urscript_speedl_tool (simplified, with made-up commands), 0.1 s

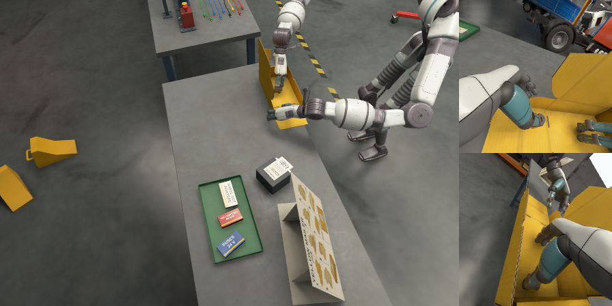R 181 1326 1433, -13 99 0, -10 -2 -99, 99, tips 21 -3 153, 30 116 155, 6 118 155. L 152 1286 1193, -21 61 76, 92 -13 37, 55, tips 21 -20 153, 30 -96 154, 5 -96 154. Base. Camera 2149, -6 81 58, 100 8 0

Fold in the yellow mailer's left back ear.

right: speedl(in_tool([0.005, 0.005, 0.001, 0.00, 0.00, 0.00]), a=5)
right: rq_move(43)
right: set_thumb([0.000, 0.000, 0.000])
right: set_index([-0.003, 0.011, -0.009])
right: set_middle([0.000, 0.000, 0.000])
left: speedl(in_tool([-0.025, 0.149, -0.002, 0.04, -0.01, 0.01]), a=5)
left: rq_move(136)
left: set_thumb([0.000, 0.000, 0.000])
left: set_index([0.000, 0.000, 0.000])
left: set_middle([0.000, 0.000, 0.000])
set_base([0.000, 0.000, 0.00])
